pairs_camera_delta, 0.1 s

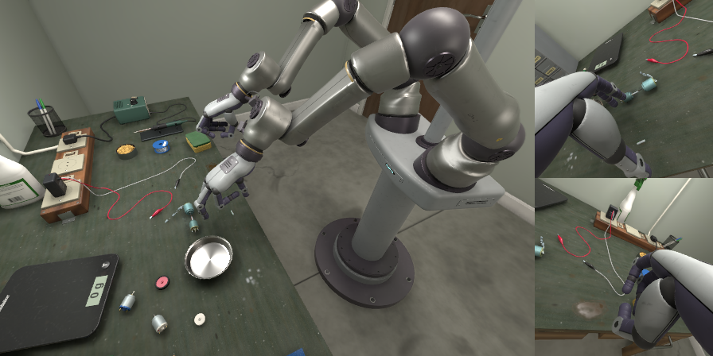R -157 -122 758, -13 79 60, -99 -6 -13, 0, tips 18 36 113, 25 67 114, 6 36 98, -11 31 88. L -111 64 625, -4 75 66, 82 -35 44, 106, tips 18 11 136, 28 -113 138, 5 -111 138, -11 -30 88. Camera 524, 0 -73 -68

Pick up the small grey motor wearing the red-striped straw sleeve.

R: grip=+1 thumb thumb_x=+0 thumb_y=+0 thumb_z=+0 index index_x=+1 index_y=+0 index_z=+0 middle middle_x=+0 middle_y=+0 middle_z=+0 ring ring_x=+0 ring_y=+0 ring_z=+0 | L: position x=-2 y=+1 z=-2 rotation rx=+0.2 ry=+0.3 rz=+0.4 grip=-10 thumb thumb_x=-1 thumb_y=-9 thumb_z=+1 index index_x=-1 index_y=+7 index_z=+1 middle middle_x=+0 middle_y=+7 middle_z=+0 ring ring_x=+0 ring_y=+0 ring_z=+0
